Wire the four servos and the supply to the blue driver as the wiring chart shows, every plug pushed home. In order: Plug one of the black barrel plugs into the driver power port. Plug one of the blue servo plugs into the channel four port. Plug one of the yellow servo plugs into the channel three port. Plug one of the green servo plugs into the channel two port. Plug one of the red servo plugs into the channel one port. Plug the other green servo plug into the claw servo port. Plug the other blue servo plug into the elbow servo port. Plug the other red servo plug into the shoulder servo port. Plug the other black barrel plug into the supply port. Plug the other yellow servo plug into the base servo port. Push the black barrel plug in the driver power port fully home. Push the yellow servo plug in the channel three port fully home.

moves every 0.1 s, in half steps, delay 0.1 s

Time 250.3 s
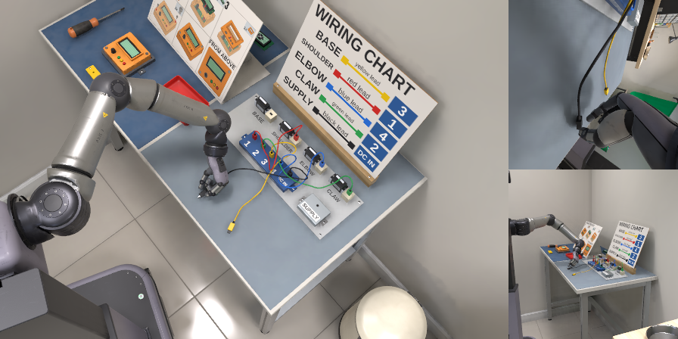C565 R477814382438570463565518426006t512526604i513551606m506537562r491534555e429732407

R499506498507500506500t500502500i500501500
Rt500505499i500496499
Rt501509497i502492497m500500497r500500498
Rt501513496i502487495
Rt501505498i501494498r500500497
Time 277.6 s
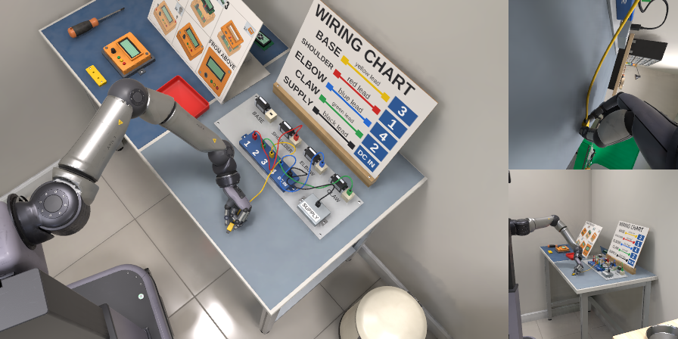C565 R496817358465565433589500454003t512527604i513550604m506537555r492534550e439732404

R499446498t500504499
R498422499r500501500
R499398504508502494500i500497499m500500501
R502376509527508485500i500496499
R506376523543512473500t501506499i500495499
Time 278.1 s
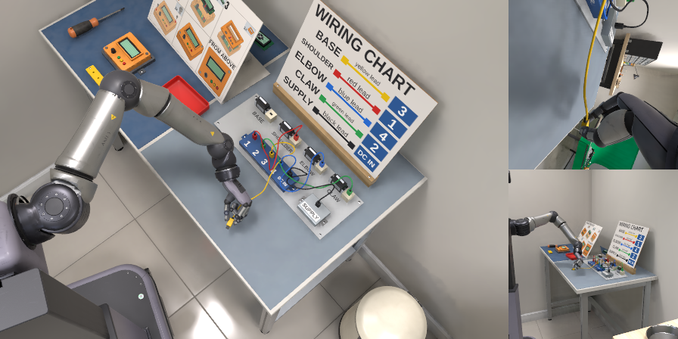C565 R496805359466567434589500454004t512527604i514550605m506538555r492535549e435723404

R513394546553516468500t501506498i501493498m500500499r500500499
R525426576556518465500t501507498i501492497
R535458606556518465500t501506499i501493498m500500498
R541482627555516464500t501503499i501497499m500500499
R542492638551516463500i500498499m500500501r500500501
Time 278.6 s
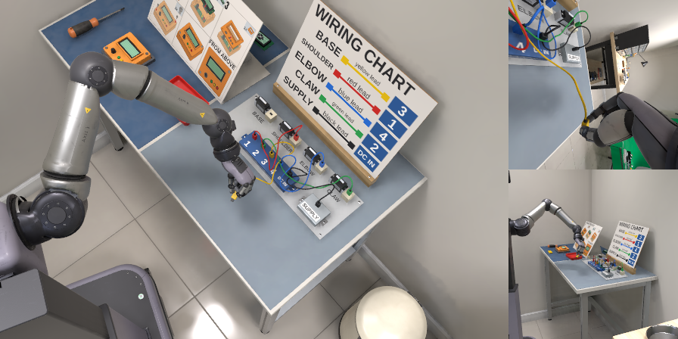C565 R501786372479592468583500444003t512528604i513549605m506537554r492535548e428702398

R541496642549516462500i500497499
R541496644546514464500t500505499i500496499
R542498644544514463500i501494498
R543498642545514461500t500506499i501493498m500500499r500500499
R541502642546516457500t500507498i501492497
